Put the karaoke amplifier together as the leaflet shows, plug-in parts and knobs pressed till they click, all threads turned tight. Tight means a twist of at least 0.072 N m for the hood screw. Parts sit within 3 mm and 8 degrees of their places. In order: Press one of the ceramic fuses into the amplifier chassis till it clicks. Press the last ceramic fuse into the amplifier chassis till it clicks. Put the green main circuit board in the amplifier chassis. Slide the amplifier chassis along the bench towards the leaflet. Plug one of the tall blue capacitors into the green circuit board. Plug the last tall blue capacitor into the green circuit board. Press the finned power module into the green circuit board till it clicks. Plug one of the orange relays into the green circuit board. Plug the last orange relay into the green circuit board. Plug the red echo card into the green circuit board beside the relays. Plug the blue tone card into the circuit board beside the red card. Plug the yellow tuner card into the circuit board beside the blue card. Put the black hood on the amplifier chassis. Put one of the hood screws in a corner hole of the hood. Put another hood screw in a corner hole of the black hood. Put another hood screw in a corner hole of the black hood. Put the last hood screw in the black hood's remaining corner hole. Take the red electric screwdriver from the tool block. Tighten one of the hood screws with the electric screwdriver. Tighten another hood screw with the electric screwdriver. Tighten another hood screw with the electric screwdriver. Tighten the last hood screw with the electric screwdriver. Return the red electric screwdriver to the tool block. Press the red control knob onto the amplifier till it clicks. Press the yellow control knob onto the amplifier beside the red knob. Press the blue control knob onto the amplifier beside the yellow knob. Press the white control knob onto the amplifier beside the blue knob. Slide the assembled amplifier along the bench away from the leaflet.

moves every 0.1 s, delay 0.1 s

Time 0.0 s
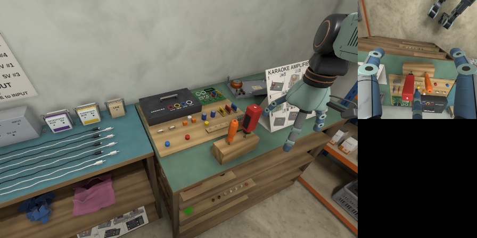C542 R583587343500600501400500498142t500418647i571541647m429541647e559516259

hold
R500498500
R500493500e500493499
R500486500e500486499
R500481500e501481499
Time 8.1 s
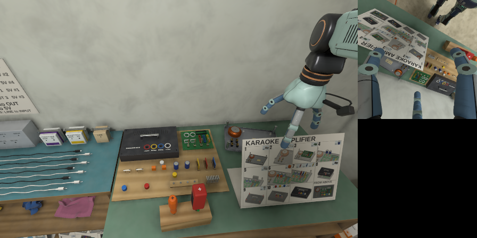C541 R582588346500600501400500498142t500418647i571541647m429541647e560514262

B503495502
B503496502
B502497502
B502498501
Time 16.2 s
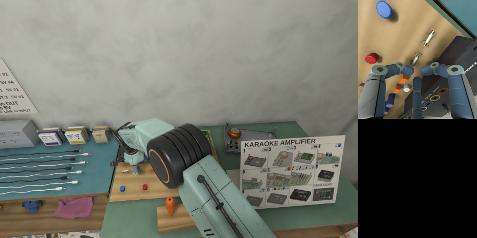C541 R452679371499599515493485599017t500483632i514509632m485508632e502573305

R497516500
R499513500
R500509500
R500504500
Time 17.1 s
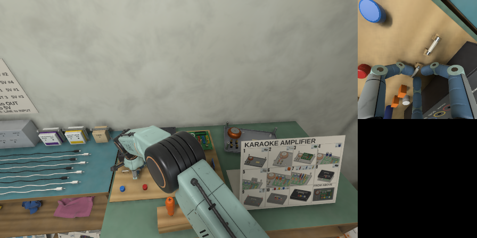C542 R451686371499599515494485599013t500486632i513507632m487507633e500577306

Rt500504500i496498500m504498500
Rt500499500i500500501m504498500
Rm504497500
Ri501500500m505497500
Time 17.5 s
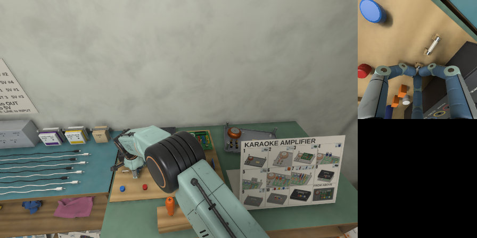C541 R451686371499599515494485599007t500488633i510506633m491506633e500577306

Rt500501499i499499499m501499499
Rt500504498i496497497m502498497
Ri495497497m503497496
Rt500504498
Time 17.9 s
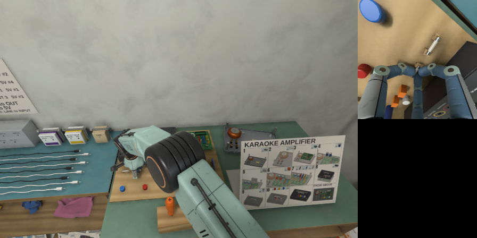C542 R451686371499599515494485599005t500487632i509505632m493505632e500577306

hold
hold
R500492500
R501483500
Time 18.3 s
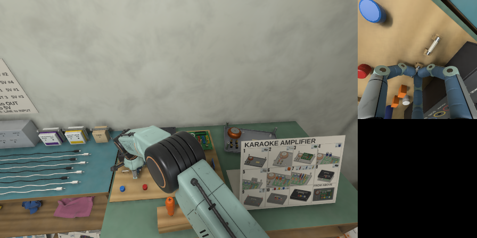C542 R451685371499599515494485599004t500487633i508505632m493505632e501576306

R509478503500501500500
R519478507
R533480512500502500500
R545482516500503500500
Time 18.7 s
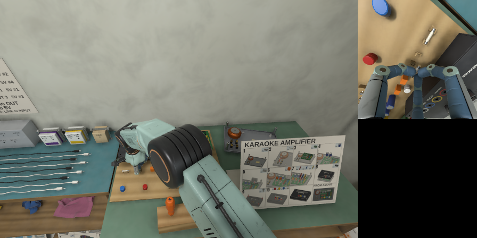C541 R457676373499599516495484599004t500487633i508505632m493505632e506568306

R553485518499503500500
R556488519499503500500
R556491520500503500500
R557492520500503499500
